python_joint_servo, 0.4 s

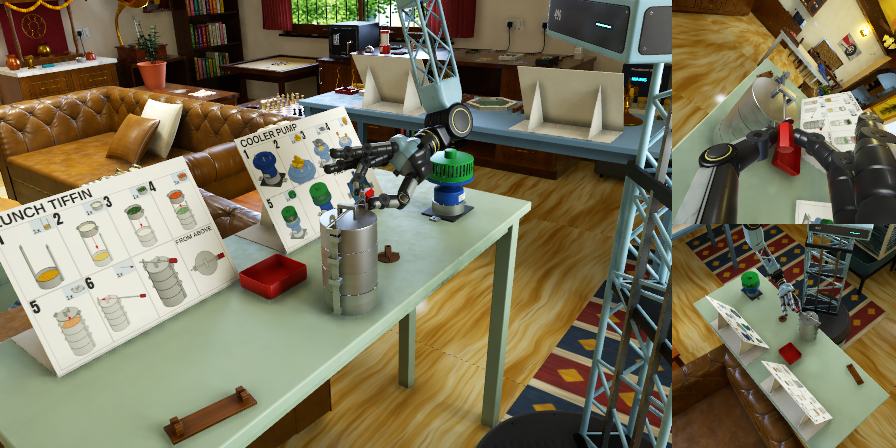R joints 45 78 -1 122 -84 -72 26, 504 -97 204, 66 67 -35, 69 -35 64, 13, tips 0 -18 175, 30 104 173, 0 18 177, -30 99 175. Torso joints 865. Base. Camera 503 989 627, 6 -91 -41, -100 -5 -4
arm.servo_j([0.791, 1.362, -0.026, 2.122, -1.469, -1.256, 0.457])
arm.gripper.move(0.013)
arm.move_thumb(0.000, -0.018, 0.175)
arm.move_index(0.030, 0.104, 0.173)
arm.move_middle(0.000, 0.018, 0.177)
arm.move_ring(-0.030, 0.099, 0.175)
torso.move(0.865)
base.move(0.000, 0.000, 0.000)

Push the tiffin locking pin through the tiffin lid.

arm.servo_j([0.790, 1.362, -0.024, 2.122, -1.468, -1.256, 0.456])
arm.gripper.move(0.019)
arm.move_thumb(0.000, -0.023, 0.175)
arm.move_middle(0.000, 0.021, 0.178)
arm.move_ring(-0.030, 0.102, 0.173)
